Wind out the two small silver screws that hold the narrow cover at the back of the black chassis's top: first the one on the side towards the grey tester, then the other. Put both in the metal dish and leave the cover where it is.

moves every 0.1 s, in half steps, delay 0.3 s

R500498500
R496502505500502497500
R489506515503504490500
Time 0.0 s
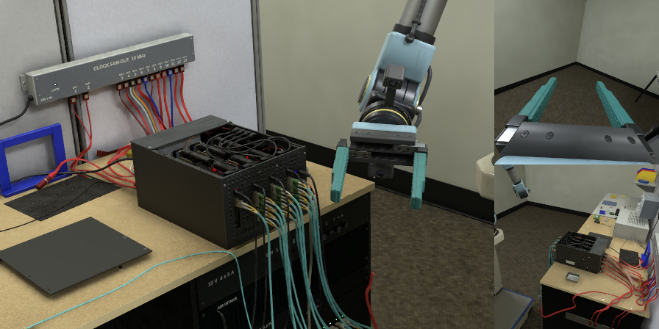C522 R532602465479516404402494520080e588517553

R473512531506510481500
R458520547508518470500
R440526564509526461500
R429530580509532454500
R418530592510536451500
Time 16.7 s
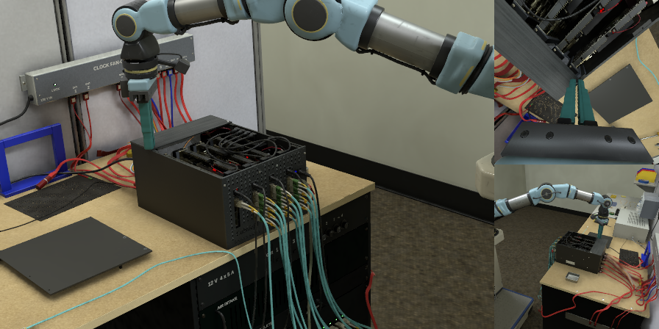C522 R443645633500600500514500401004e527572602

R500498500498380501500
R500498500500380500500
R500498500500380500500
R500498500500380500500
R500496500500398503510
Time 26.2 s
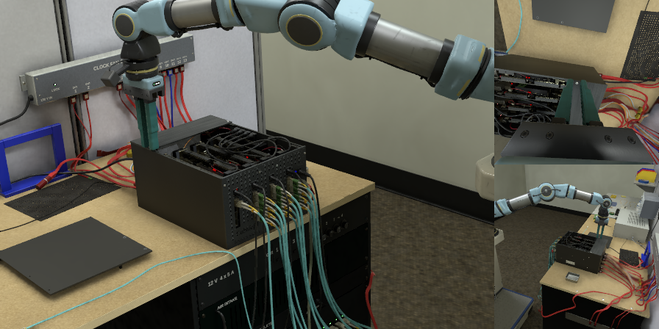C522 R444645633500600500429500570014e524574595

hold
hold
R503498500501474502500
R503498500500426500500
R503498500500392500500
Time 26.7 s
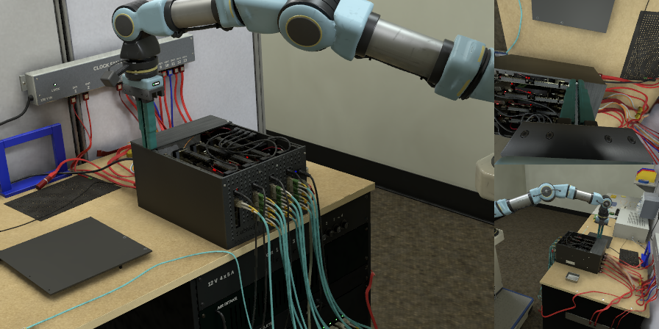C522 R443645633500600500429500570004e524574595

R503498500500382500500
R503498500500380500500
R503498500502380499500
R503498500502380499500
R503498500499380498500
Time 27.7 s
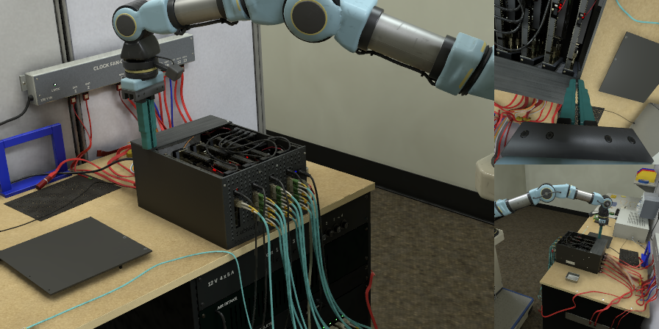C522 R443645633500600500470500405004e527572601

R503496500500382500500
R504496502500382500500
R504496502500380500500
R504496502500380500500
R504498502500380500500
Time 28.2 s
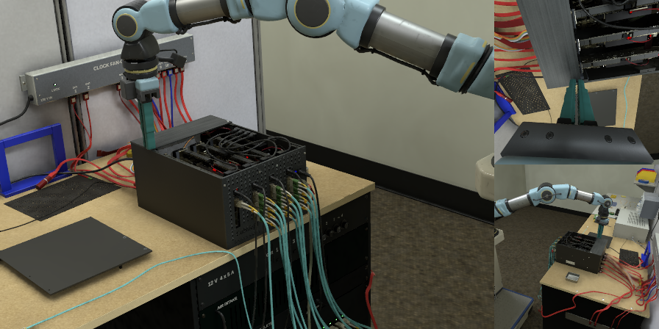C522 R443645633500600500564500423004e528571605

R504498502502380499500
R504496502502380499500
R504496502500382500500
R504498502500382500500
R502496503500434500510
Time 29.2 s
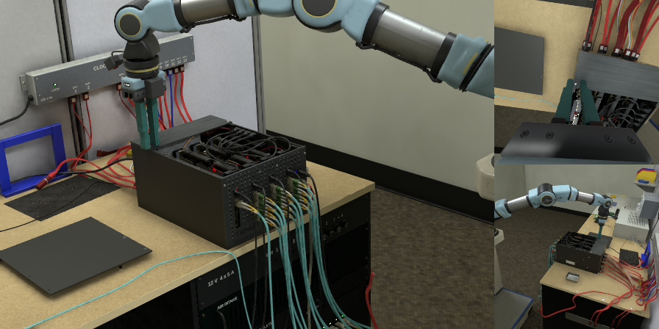C522 R444644634500600500580500560014e530572609

R502498499500620500500
R502498499500620500500
R500498500500620500500
R500498500500618500500
R502498499500618500500
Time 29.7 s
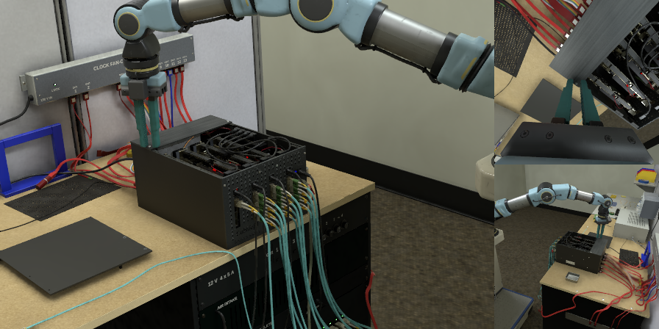C522 R444644633500600500583500445014e529571605

R503498500500620500500
R502498499500620500500
R502498499500620500500
R502498499500620500500
R502498499500618500500
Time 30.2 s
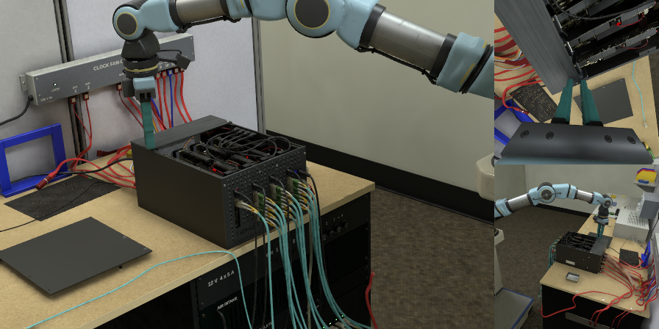C522 R444644633500600500498500400014e527572602

R500498500501618502500
R502498499501620502500e492500479
R502498499498620501500
R502498499498620501500
R501498502500620500500
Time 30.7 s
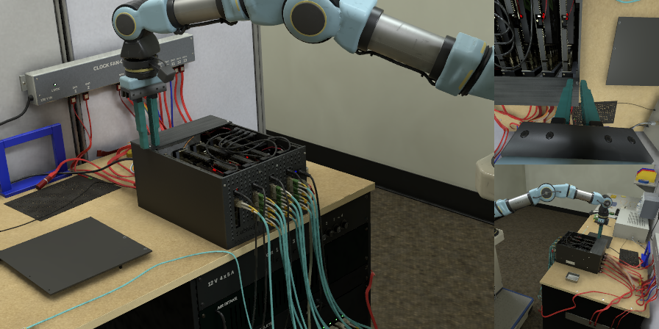C522 R443644633500600500409500458014e526572597

R502498499500618500500
R502500499500618500500
R500500500500620500500
R500502500500594500500
R502500499500546500500
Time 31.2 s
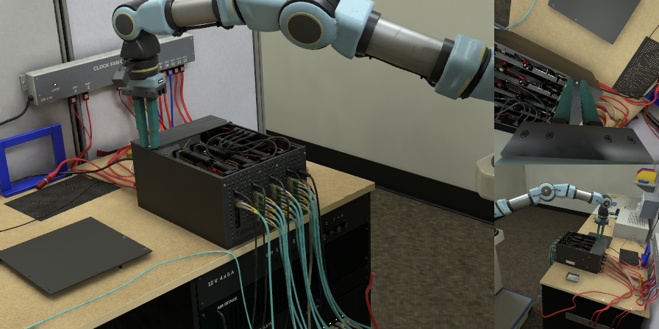C522 R444644633500600500423500563014e524573594

hold
hold
R503498500500500500486
hold
hold
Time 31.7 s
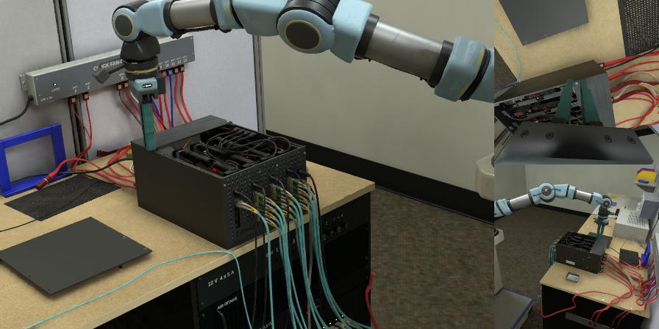C522 R444645633500600500466500594014e523574593

hold
R500498500500490500500
R502498499500450500500
R502498499500406500500
R502498499500384500500
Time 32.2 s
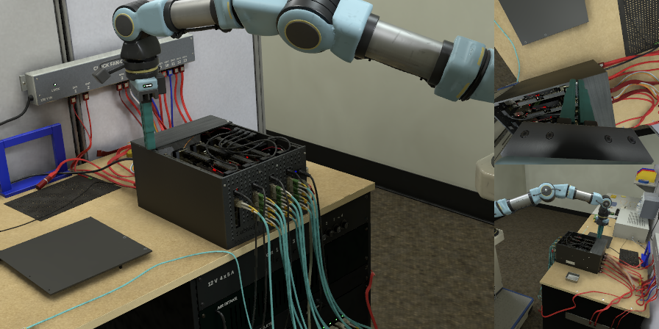C522 R444645633500600500464500593004e523574593

R502498499500380500500
R502498499500380500500
R502496499500380500500
R503496498499380498500
R503496498499380498500
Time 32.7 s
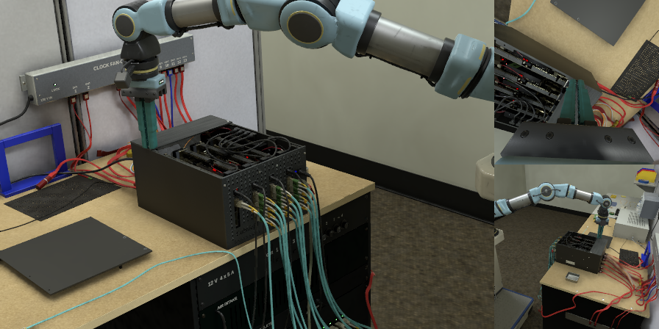C522 R443645634500600500402500519004e525572596

R504496499499380498500
R504496499500380500500
R504496499500382500500
R504496499500382497500
R504496499500380497500
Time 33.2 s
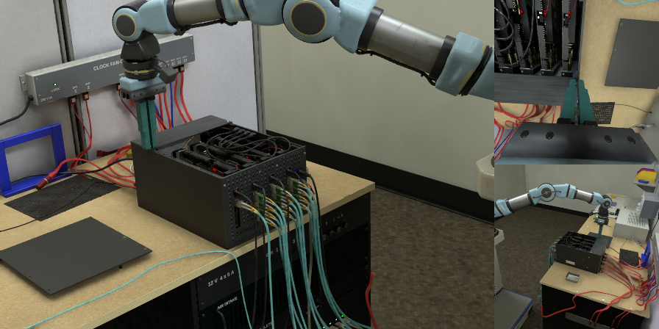C522 R443645633499600500449500414004e527571600

R506496501499380498500
R506496501500380500500
R506496501500380500500
R506496501502380499500
R504496502500382497500
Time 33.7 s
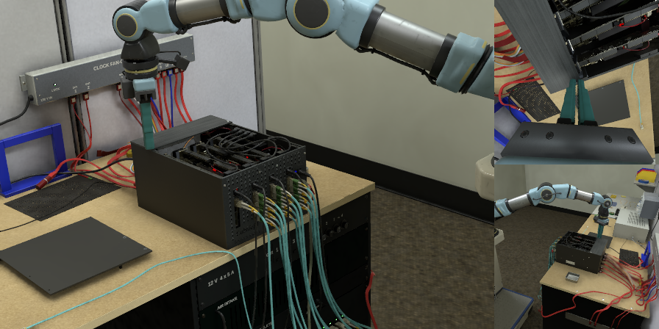C522 R443645633499600500546500411004e528571604

R504496502500380497500
R504494502500380500500
R504494502500380500500
R504494502500380500500
R503498500500382500500
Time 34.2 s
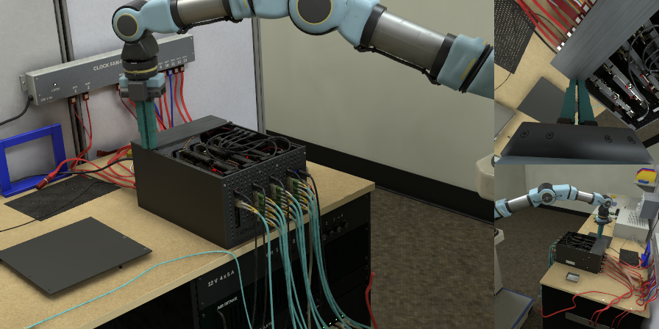C522 R443644633500600500599500514004e529572607

R501496502500390500500
R501496502500430500500
R503496500500474500500
hold
hold
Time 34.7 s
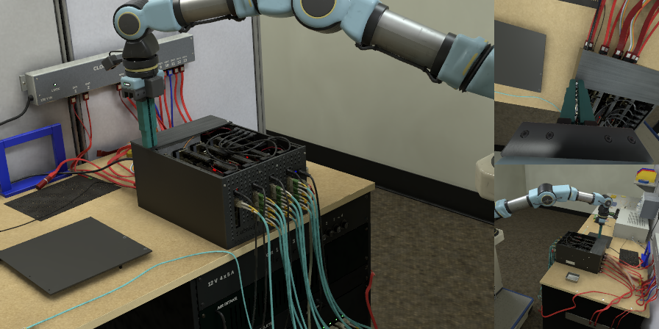C522 R444644633500600500555500584004e530573611

R501492502
R501486502
R502482503
R504476512504502502500
R509466533510502503500
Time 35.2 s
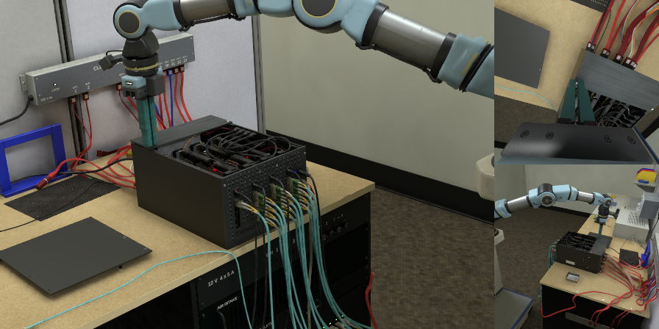C522 R444643633500600500553500585004e530572611

R514460558516504506500
R520460579521506512500
R528462598526508516500
R538470608528508522500
R544480606527508525500
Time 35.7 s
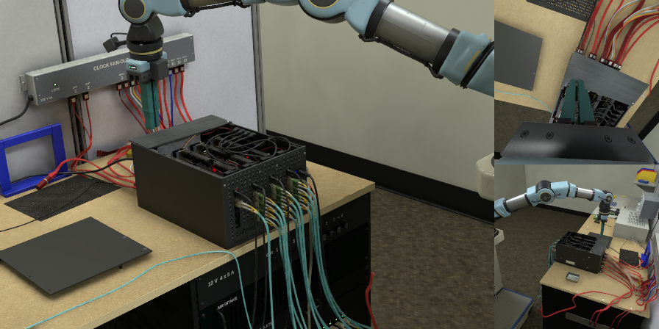C522 R446634645495599511556494583004e535565612

R555488601526506526500
R565496591524504527500
R576508576519500531500e574428497
R584520560515498531500e570438495
R591532541512496531500
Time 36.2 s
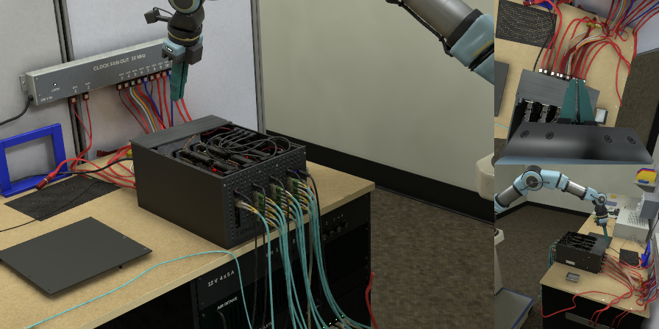C522 R459630673475590535563488577004e553545616

R594542522508494529500
R592550501502492523500
R590558488498490521500
R584566480497490517500
R579572473496492512500e508508519
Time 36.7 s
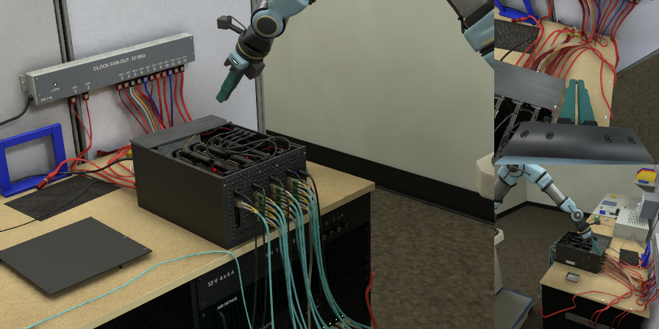C522 R483640682451577541562498579004e569533615

R572578471496492508500e493518522
R565580474496494505500
R552574480497496502500e469530519
R538562485499498498500e465530513
R523544491e473522510
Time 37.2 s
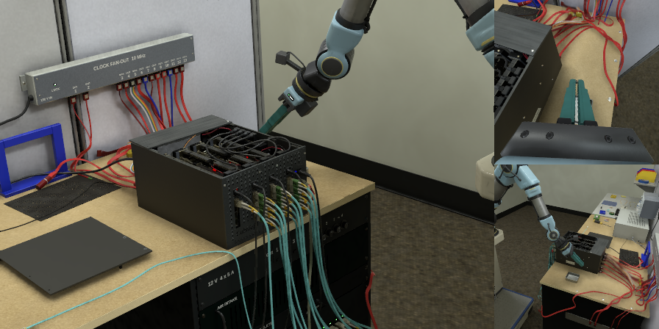C522 R504660676440572534556507583004e571536621

R513526498e484516509
R507512500e493508505
Re498502501
hold
hold
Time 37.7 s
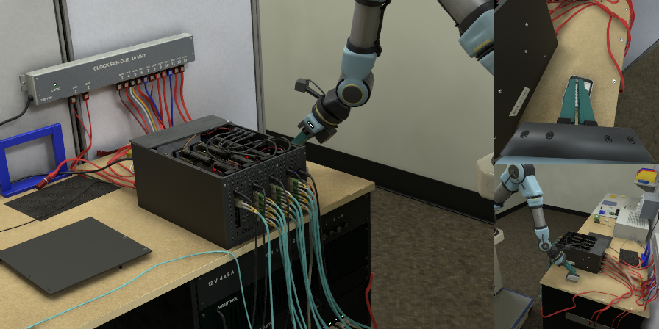C522 R510671674440573533555507583004e565541624

hold
hold
R497498500
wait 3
R500506503
R498516504e480516499
R498526504e467524499
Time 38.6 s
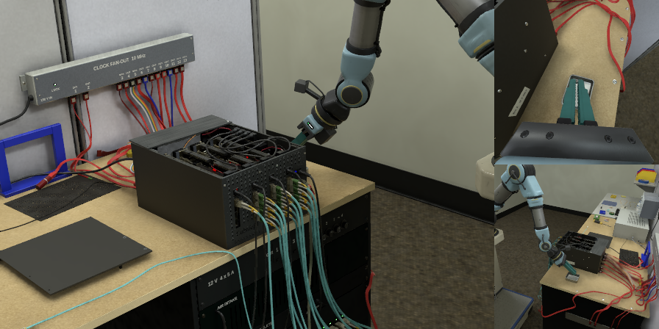C522 R509671674440573533555507583004e565541623

R501532502e468526503
R500524500
R500514500
R500506500
hold
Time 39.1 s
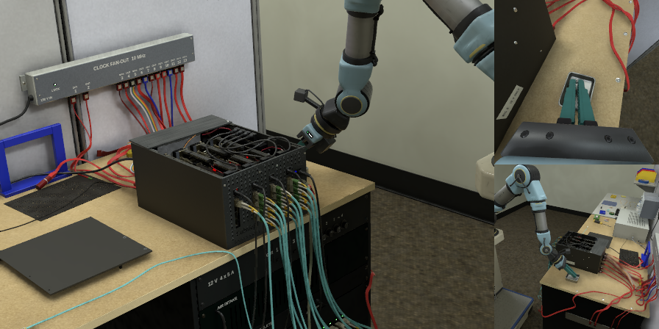C522 R509678675440573533555507583004e559547624

hold
hold
R502498499500500500510
hold
R500498500
hold
